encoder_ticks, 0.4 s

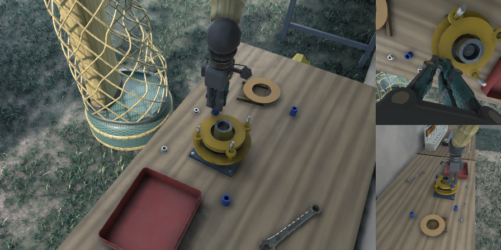R joints 114 6 -47 102 -112 44 -70, 594 -639 148, 0 0 -100, -30 -95 0, 13. Torso joints 767. Camera 627 -1288 815, -12 63 -77, 98 18 0
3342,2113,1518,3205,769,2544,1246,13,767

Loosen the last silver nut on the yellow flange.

3402,2178,1588,3203,640,2464,715,0,768
